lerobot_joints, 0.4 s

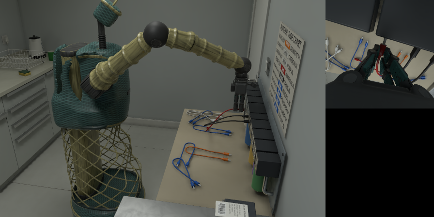R joints 134 20 30 82 -39 -65 30, 863 -200 1044, 2 -1 -100, -4 -100 1, 13. Torso joints 584. Base. Camera 689 -1680 1688, -14 90 -41, 99 16 0
{"j1.pos": 133.7, "j2.pos": 20.0, "j3.pos": 29.7, "j4.pos": 82.2, "j5.pos": -39.3, "j6.pos": -64.6, "j7.pos": 30.0, "grip.pos": 11, "t1.pos": 584.2, "forward.pos": 0.0, "left.pos": 0.0, "turn_left.pos": 0.0}

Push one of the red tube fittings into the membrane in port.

{"j1.pos": 132.0, "j2.pos": 19.7, "j3.pos": 30.6, "j4.pos": 79.3, "j5.pos": -39.6, "j6.pos": -65.8, "j7.pos": 29.4, "grip.pos": 0, "t1.pos": 584.7, "forward.pos": 0.0, "left.pos": 0.0, "turn_left.pos": 0.0}
